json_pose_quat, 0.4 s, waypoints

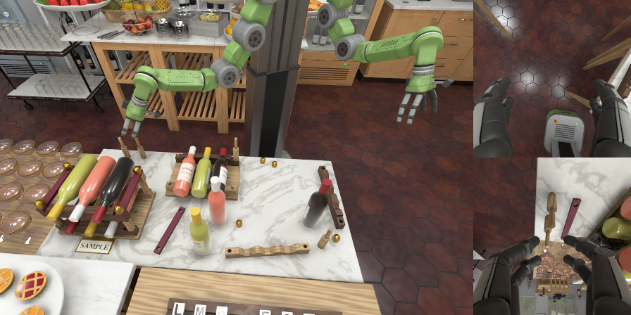R 105 -786 167, -12 -49 -86, 97 -23 -1, 37, tips 18 -27 147, 18 26 146, -18 26 147, -18 -27 147. L 550 242 267, 40 4 -92, 13 -99 1, 126, tips 18 74 147, 18 -74 147, -18 -74 147, -18 74 147. Base. Camera 976 -662 809, -64 26 -73, 37 93 0
{"right": {"position": [0.105, -0.786, 0.167], "rotation": [0.161, 0.758, 0.597, -0.209], "gripper": 0.037, "thumb": [0.018, -0.027, 0.147], "index": [0.018, 0.026, 0.146], "middle": [-0.018, 0.026, 0.147], "ring": [-0.018, -0.027, 0.147]}, "left": {"position": [0.550, 0.242, 0.267], "rotation": [0.009, -0.977, -0.063, -0.206], "gripper": 0.126, "thumb": [0.018, 0.074, 0.147], "index": [0.018, -0.074, 0.147], "middle": [-0.018, -0.074, 0.147], "ring": [-0.018, 0.074, 0.147]}, "base": [0.000, 0.000, 0.000]}

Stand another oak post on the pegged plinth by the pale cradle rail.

{"right": {"position": [0.106, -0.787, 0.079], "rotation": [0.169, 0.758, 0.592, -0.215], "middle": [-0.018, 0.027, 0.147]}, "left": {"position": [0.550, 0.243, 0.267], "rotation": [0.008, -0.977, -0.063, -0.205]}}
